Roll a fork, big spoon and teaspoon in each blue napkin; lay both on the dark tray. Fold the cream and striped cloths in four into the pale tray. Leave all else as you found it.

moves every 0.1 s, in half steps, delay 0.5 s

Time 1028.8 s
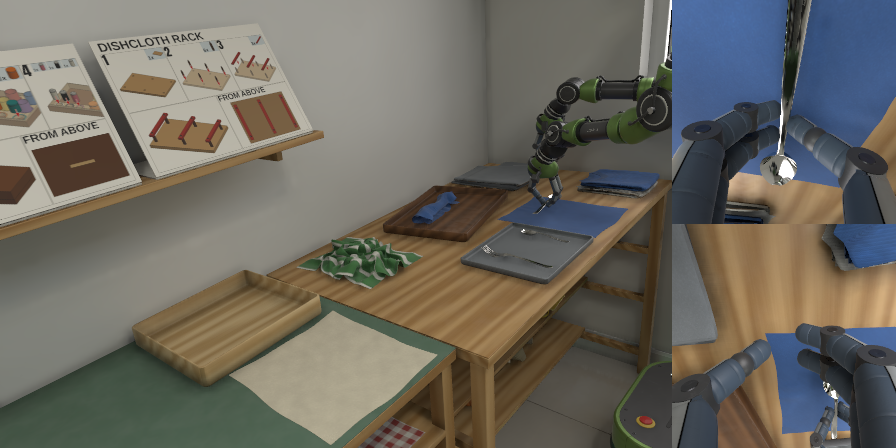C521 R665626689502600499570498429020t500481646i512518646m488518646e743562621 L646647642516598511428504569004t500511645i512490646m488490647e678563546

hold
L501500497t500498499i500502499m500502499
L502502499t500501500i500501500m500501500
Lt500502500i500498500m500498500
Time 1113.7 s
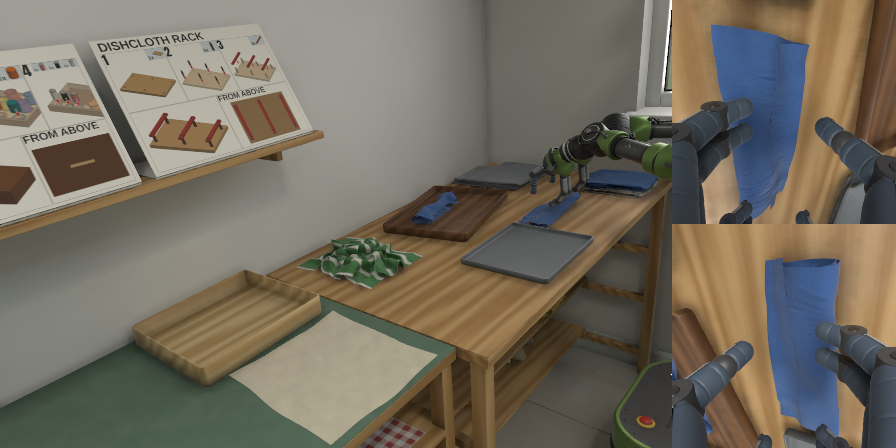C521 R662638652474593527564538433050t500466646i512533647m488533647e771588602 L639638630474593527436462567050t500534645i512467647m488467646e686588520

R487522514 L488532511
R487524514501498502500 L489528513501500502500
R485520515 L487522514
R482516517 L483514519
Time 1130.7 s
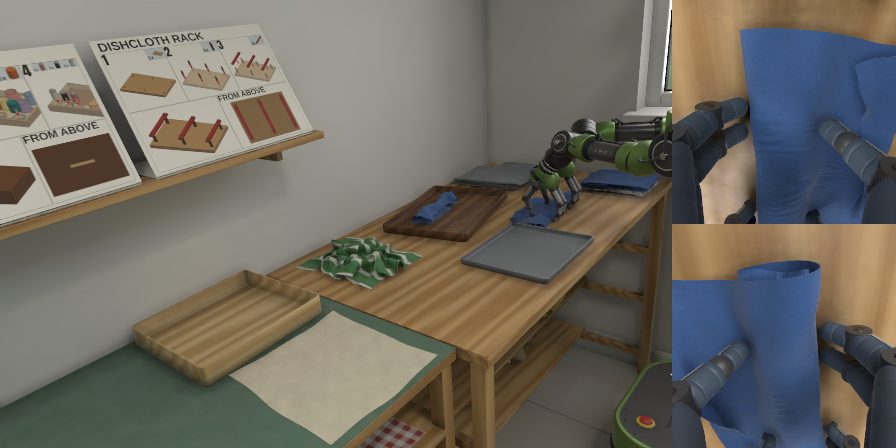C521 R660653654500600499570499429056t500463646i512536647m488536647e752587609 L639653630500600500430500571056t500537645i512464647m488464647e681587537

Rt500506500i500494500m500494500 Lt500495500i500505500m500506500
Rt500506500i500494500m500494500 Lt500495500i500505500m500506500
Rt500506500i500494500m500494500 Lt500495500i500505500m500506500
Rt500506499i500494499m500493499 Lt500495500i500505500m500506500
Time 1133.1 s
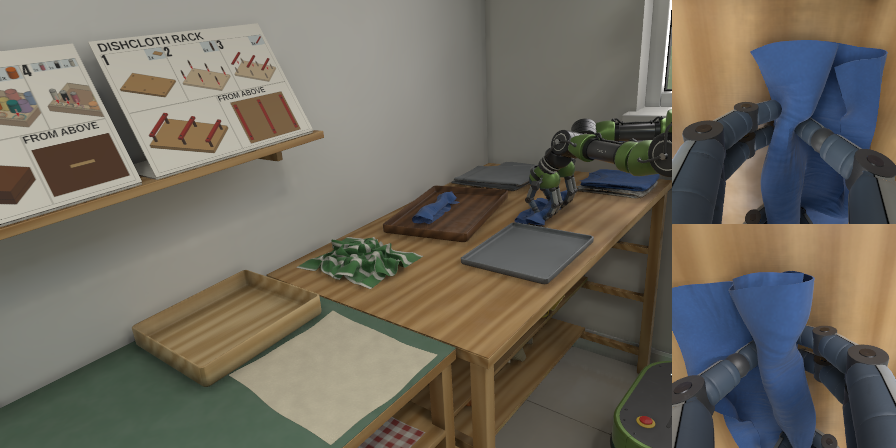C521 R660653653500600499570499429019t500477645i512513647m488513647e752587609 L639653630500600500430500571011t500517645i512489647m488488647e681587537

hold
hold
hold
hold
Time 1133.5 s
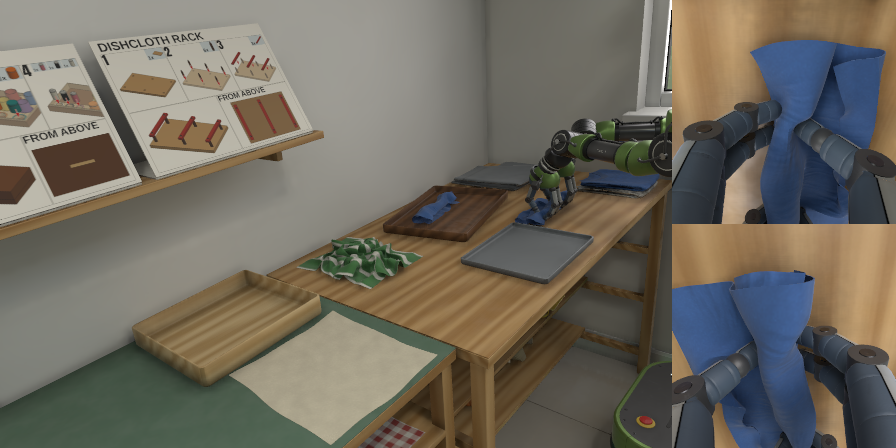C521 R660653653500600499570499429019t500477645i512513647m488513647e752587609 L639653630500600500430500571010t500516645i512490647m488488647e681587537

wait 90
R502498499 L501500497
R502494499 L501498497
R502490499 L501494497
R502486499 L503490496
R500482500 L503486496t500495499
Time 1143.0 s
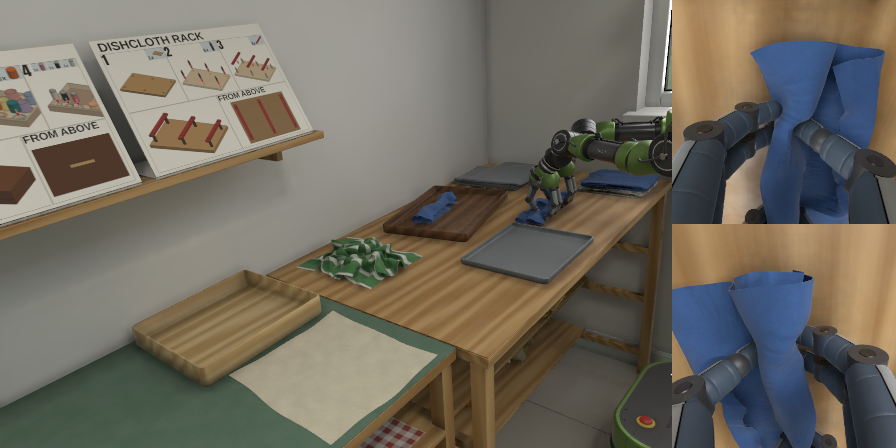C521 R660653653500600499570499429019t500477645i512513647m488513647e752587609 L639653630500600500430500571010t500516645i512490647m488488647e681587537

R502480499 L503482496i500505498
R502478499 L502480499t500494498i500505498m500505498
R502478499 L502480499t500494498m500506498
R500480500 L500480500t500493497i500505498
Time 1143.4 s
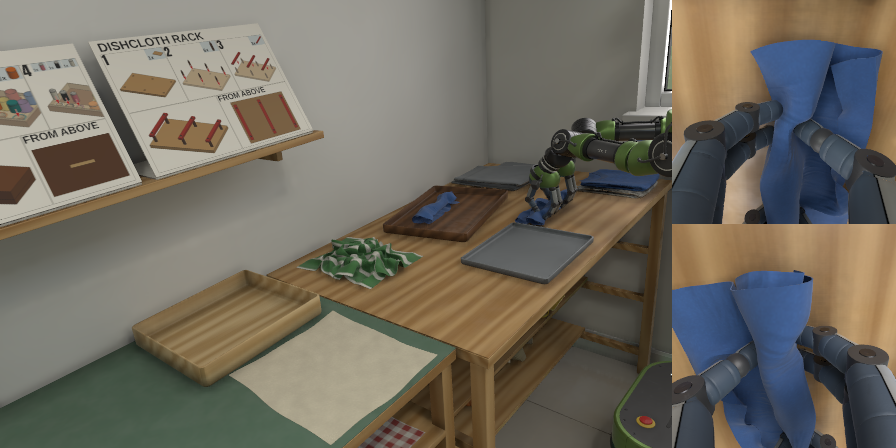C521 R660652653500600499570499429019t500477645i512513647m488513647e752587609 L639652630500600500430500571009t500516645i512491647m488488646e681587537

R500482500 L502482499t500492497m500507497
R500484500 L501484497i500506498m500508497
R502486499 L502488499t500491497
Lt500491496i500507497m500509496
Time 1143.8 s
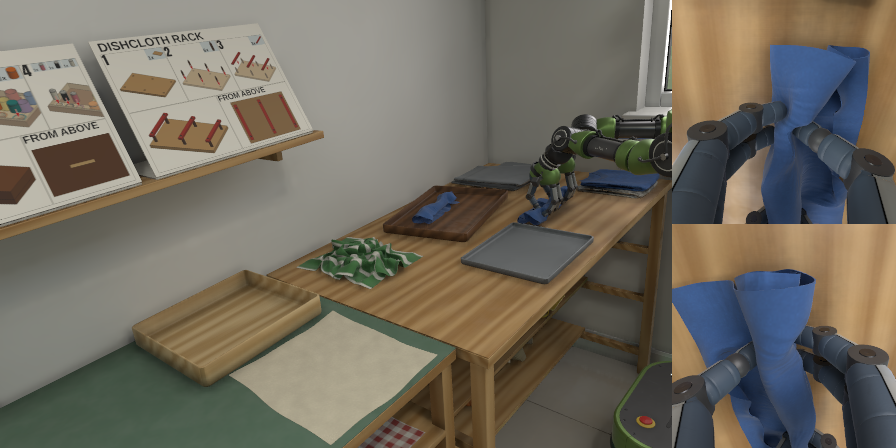C521 R660649653500600499570499429018t500477645i512513647m488513647e752587609 L639649630500600500430500571006t500514645i512494646m488489646e681587536

Lt500490496m500510496
hold
Lt500490496i500507497
hold
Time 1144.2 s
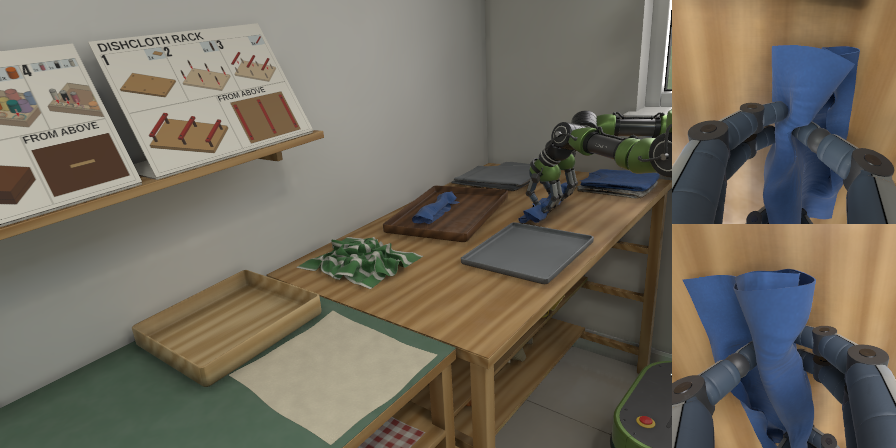C521 R660647653500600499570499429018t500477645i512512647m488513647e752587609 L639647630500600500430500571005t500513644i512494646m488489646e681587536

hold
R499488498502502503500 L499490498501500502500
R498478501 L497478499
R497464502505500504500 L497464502505500504500
R495454503506500506500 L495456503505500504500
R493446504508500507500 L493446504506500506500
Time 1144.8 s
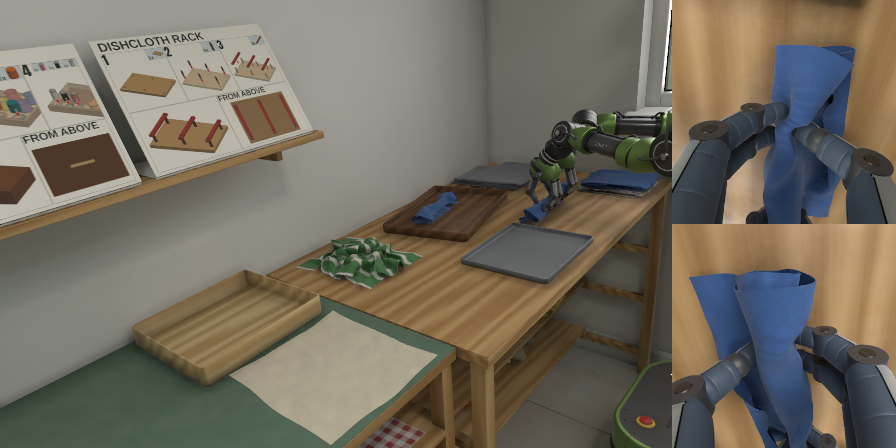C521 R660646653500600499570499429018t500477645i512512647m488513647e752587609 L639646630500600500430500571004t500513644i512495645m488489646e681587536

R491440505509500509500 L491442505506500506500
R492438507509500509500 L492438507508500507500
R492436507508500510500 L490438508509500509500
R490440508507500508500 L490440508509500509500
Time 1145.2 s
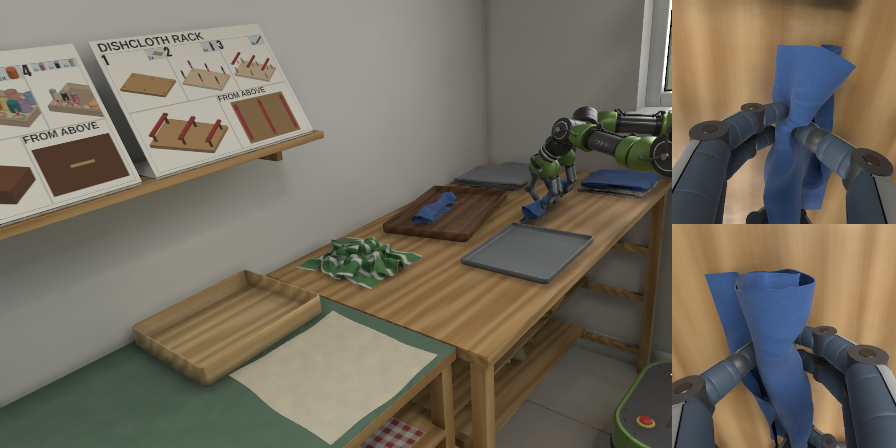C521 R659643654499600501570501429018t500477645i512512647m488513647e753587609 L639643630499600501430498571003t500512644i512495645m488489646e681587536

R490444508507500508500 L490444508507500508500
R491452505506500506500 L492452507506500506500
R493462504506500506500 L494462506505500504500t500495499i500503499m500507498
R497476502 L497476502t500498500i500501500m500504499
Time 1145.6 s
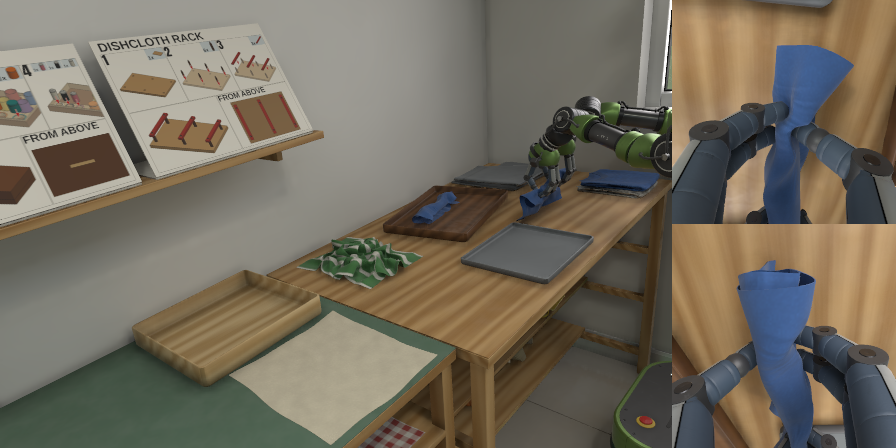C521 R658634655495600505570508429018t500477645i512512647m488513647e753587608 L637634632495600505430493571003t500512644i512495645m488489646e682587535

hold
Lt500497499m500504498
Li500502499
L502498499t500503501i500501501m500503500
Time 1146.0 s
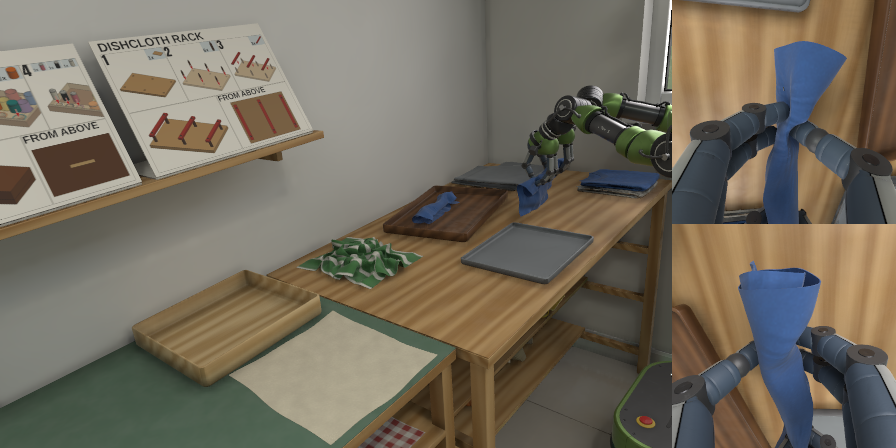C521 R656625656491599509569513429017t500477645i512511647m488513647e753587608 L635625633491599509430488571002t500511644i512496645m488490646e682587535

Li500503501m500504500
Lt500502501m500505500
Li500504500m500506499
Lm500506500
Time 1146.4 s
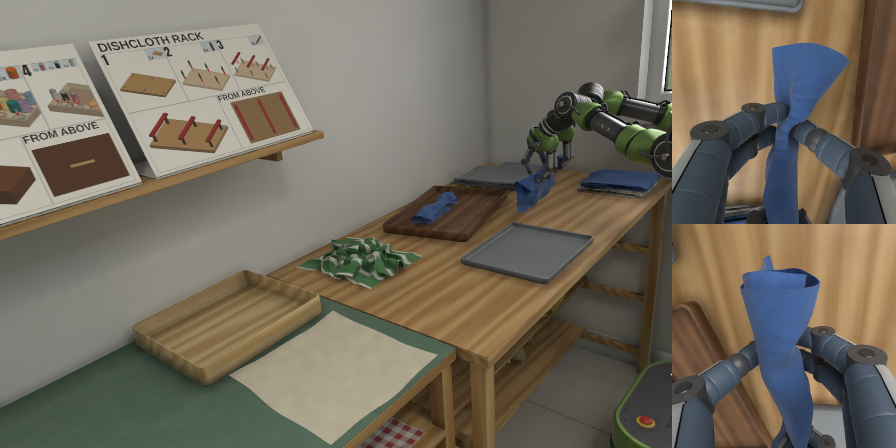C521 R656623657489599510569514429017t500477645i512511646m488513647e753587608 L635623633491599510431486571002t500512644i512495646m488490646e681587536

Lm500507500
Lm500503499
Lt500492497i500505497m500506496
Lt500487495i500509496m500510494
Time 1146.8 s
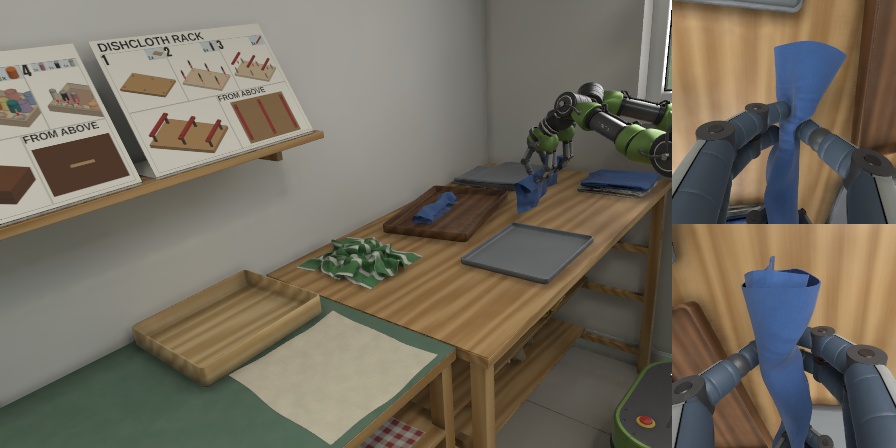C521 R656623657489599510569514429017t500477645i512511646m488513647e753587608 L635623633491599510431486571004t500515646i512497647m488492647e681587536

Lt500485494i500511495m500512494
Lt500488495i500509496m500511495
Lt500492497i500506497m500508496
Lt500494498i500505498m500507497
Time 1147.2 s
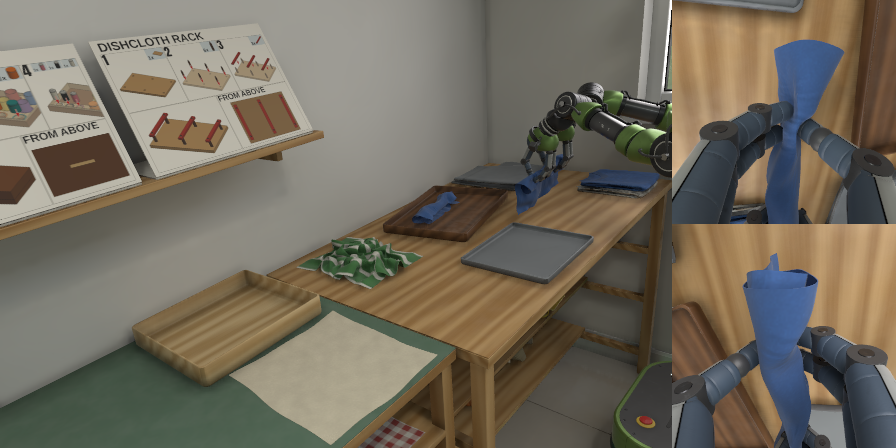C521 R656623657489599510569514429017t500477645i512511646m488513647e753587608 L635623633491599510431486571003t500516646i512499647m488494648e681587536

hold
hold
hold
hold
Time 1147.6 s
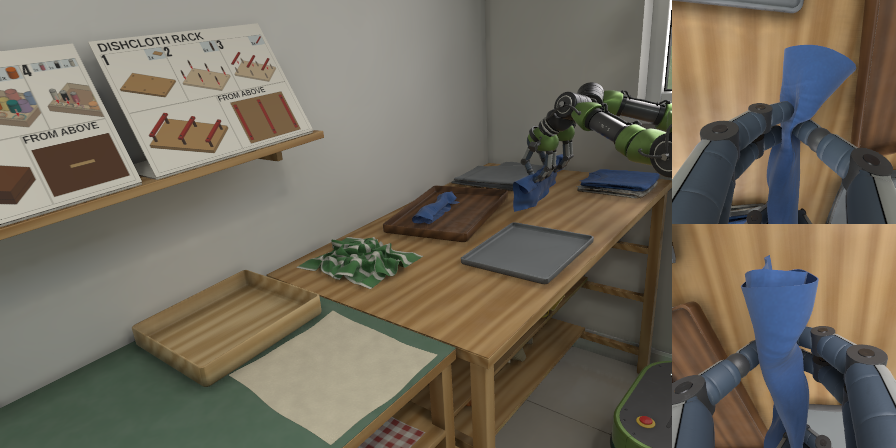C521 R656623657489599510569514429017t500478645i512511646m488512647e753587608 L635623633491599510431486571000t500514645i512499647m488494647e681587536

hold
hold
hold
hold
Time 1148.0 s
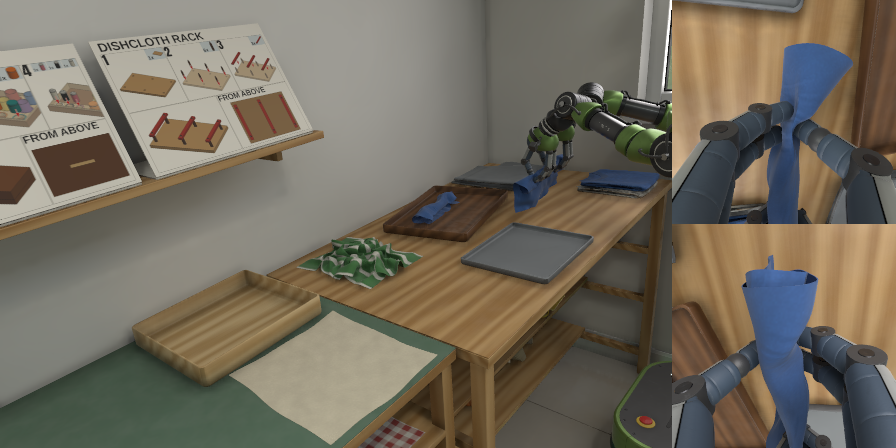C521 R656623657489599510569514429017t500478645i512511646m488512647e753587608 L635623633491599510431486571001t500514645i512499647m488494647e681587536

Lm500506498
hold
Lm500505498
hold
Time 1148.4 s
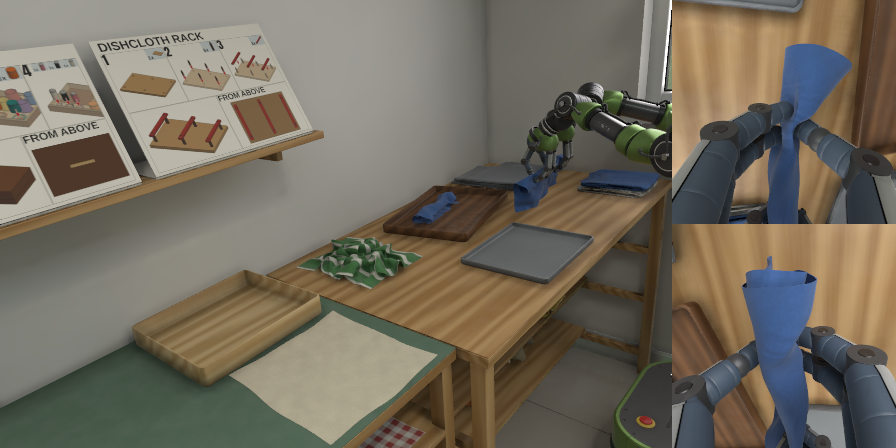C521 R656623657489599510569514429017t500478645i512511646m488512647e753587608 L635623633491599510431486571000t500514645i512499647m488495647e681587536

hold
hold
hold
hold
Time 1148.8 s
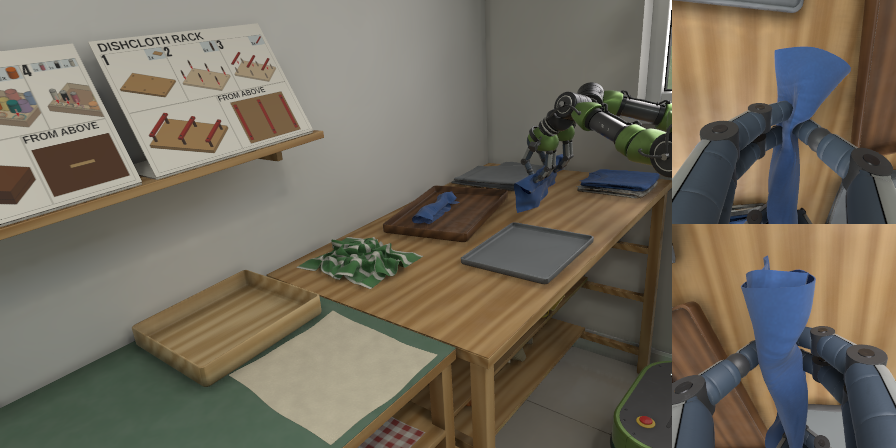C521 R656623657490599510569514429016t500478645i512511646m488512647e753587608 L635623633491599510431486571000t500514645i512498647m488496647e681587536

hold
hold
hold
hold
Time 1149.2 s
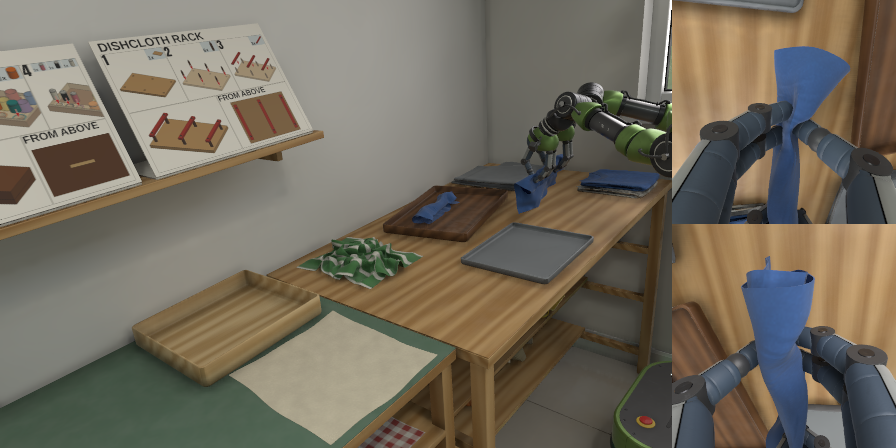C521 R656623657490599510569514429016t500478645i512511646m488512647e753587608 L635623633491599510431486571000t500514645i512498647m488496647e681587536

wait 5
B501500501
B503501502
B505501503
B506502504
B507502504
B508503505
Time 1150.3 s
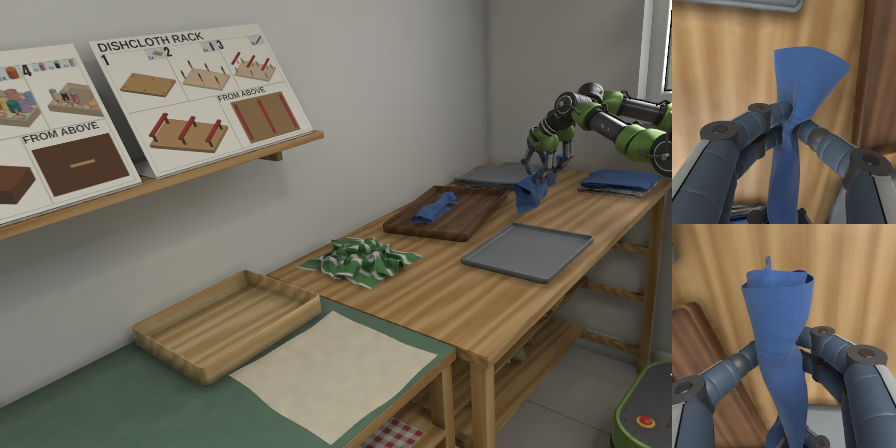C521 R656623657490599510569514429016t500478645i512511646m488512647e753587608 L635623633491599510431486571000t500514645i512498647m488496647e681587536

R501496497 B509503506
B509503507
B510503507
B510503507
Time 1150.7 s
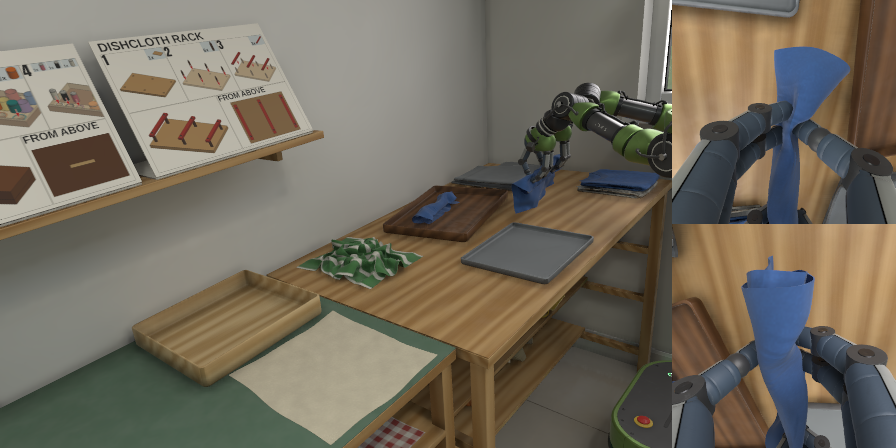C521 R653623657489599510570514430016t500478645i512511646m488512647e751587609 L632623633491599510430486570000t500514645i512498647m488496647e680587536

B510503507
B510503507
B510503506
B510503506
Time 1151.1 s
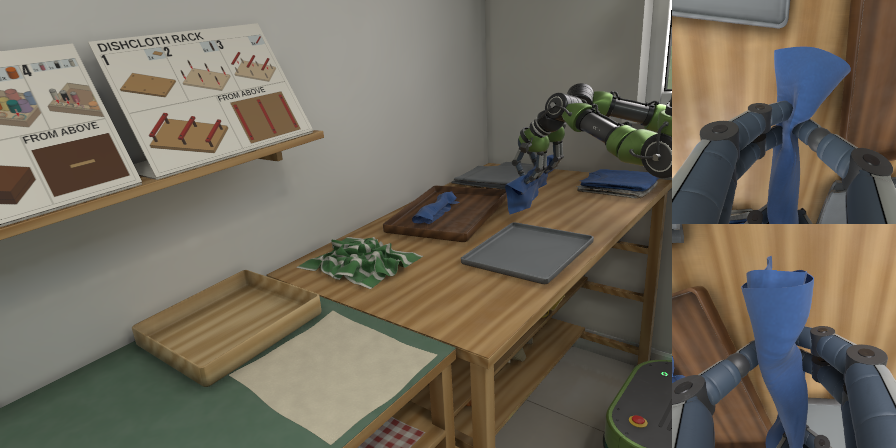C521 R648623657489599510571514431016t500478645i512511646m488512647e747587611 L628623633490599510429487569000t500514645i512498647m488496647e677587537

B509503506
B508503506
B507502505
B506502504
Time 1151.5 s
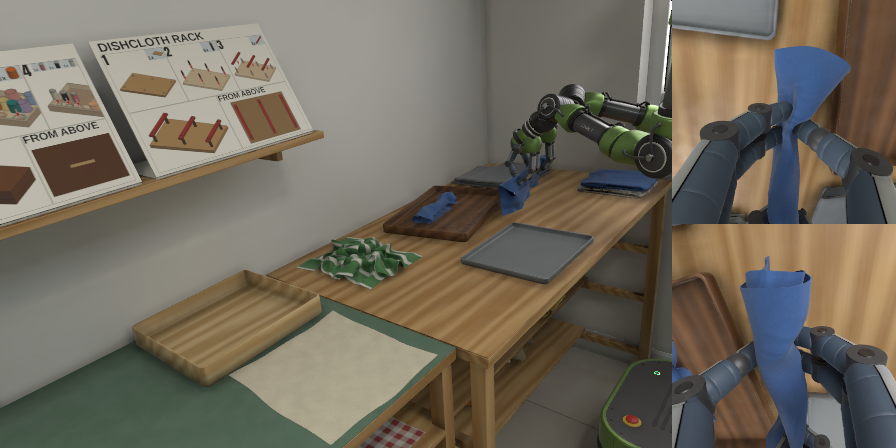C521 R642623657489599509572514433016t500478645i512510646m488511646e742587613 L622623633490599509427486567000t500514645i512498647m488496647e674587538

B504501503
B503501502
hold
L502498499501500502500
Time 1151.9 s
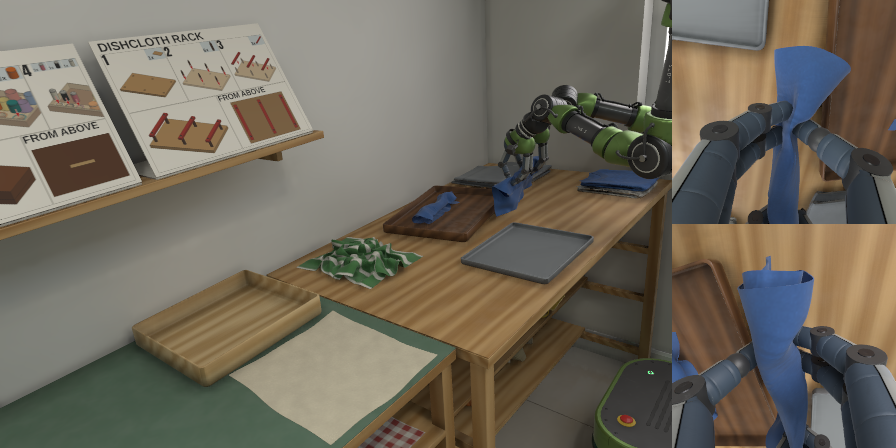C521 R636623658489599509574514434016t500478645i512510646m488511646e737587615 L617623633490599509426487566000t500514645i512498647m488496647e670587538

B501501501
B503501502
B505501503
B506502504
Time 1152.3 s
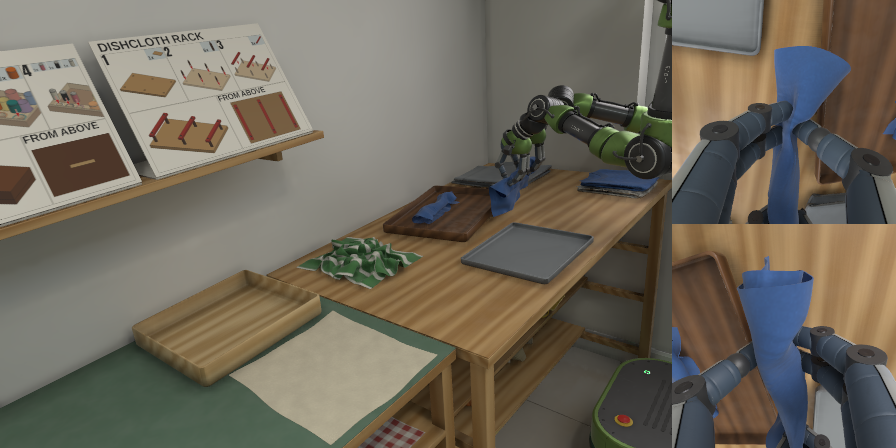C521 R634623658489599509574514434016t500478645i512510646m488511646e735587616 L615623633490599509426486566000t500514645i512498647m488496647e669587539

B507503505
B508503505
B509502506
B510503506
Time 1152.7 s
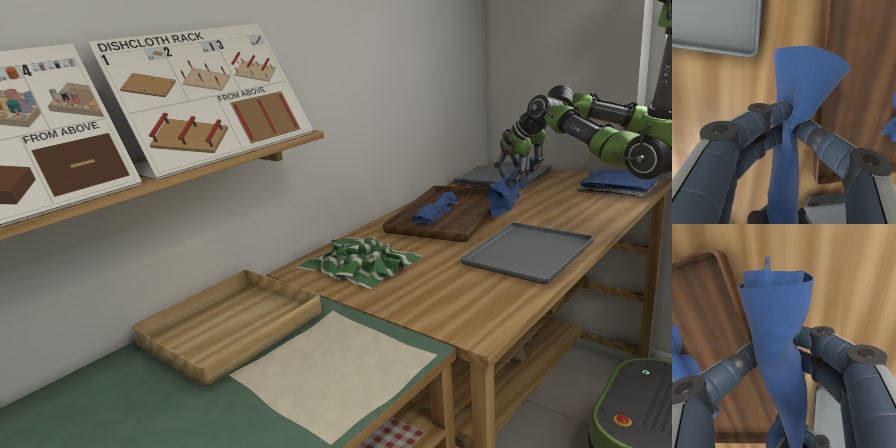C521 R633623657489599509574514435016t500478645i512510646m488511646e734587616 L614623633489599509426486565000t500514645i512498647m488496647e668587539

B510503507
B511503507
B511503507
B510504507
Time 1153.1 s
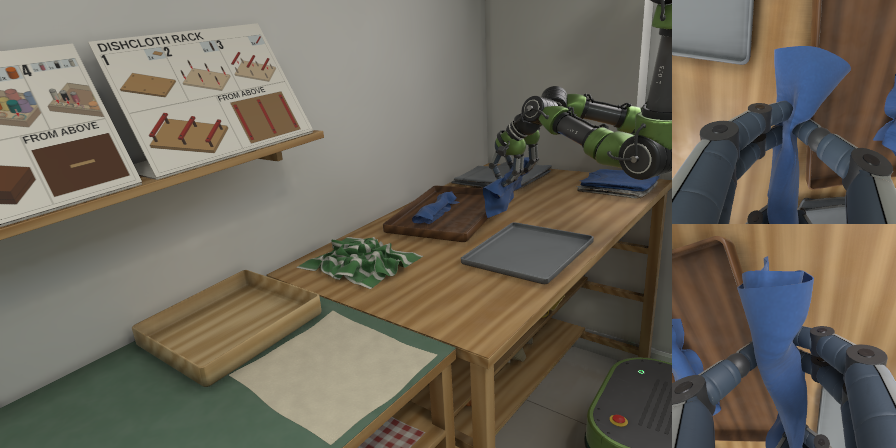C521 R629623658489599509575514436016t500478645i512510646m488511646e730587618 L610623633489599509425486564000t500514645i512498647m488496647e666587539

B509503507
B509503506
B509502505
B507503505
